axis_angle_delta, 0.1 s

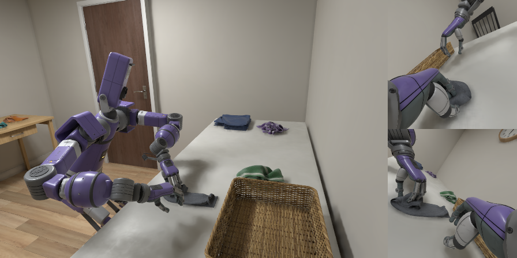R 557 -343 853, 29 29 -91, 64 64 41, 36, tips 15 21 125, 21 72 125, 4 73 125, -13 73 121. L 490 -164 802, 14 -14 -98, -69 69 -20, 22, tips 15 -27 124, 21 -64 126, 4 -65 125, -12 -67 121. Base. Camera 838 -1069 1393, -23 93 -30, 97 23 -5

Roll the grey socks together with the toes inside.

right position: 0.0 0.0 0.0; gripper: 3.7; thumb: 0.0 0.0 0.0; ring: 0.0 0.0 0.0
left position: 0.1 -0.1 -0.2; rotation: 0.63 0.78 -0.06 1.4; gripper: 1.4; thumb: 0.0 -0.4 0.0; index: 0.0 0.7 -0.1; middle: 0.0 0.5 0.0; ring: 0.0 0.4 0.0
base: 0.0 0.0 0.0
